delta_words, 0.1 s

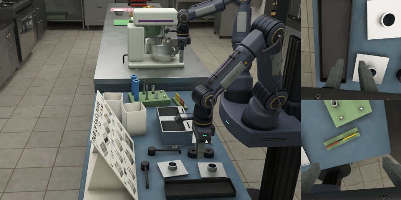R 179 548 1841, 0 100 0, 10 0 100, 110. L 189 683 1077, 0 100 0, -8 0 100, 26. Base. Camera 820, 1 40 92, 100 -1 0

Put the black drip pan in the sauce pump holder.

R right 0 tipaway 0 L down 4 near 5 tipaway 0 B500500500
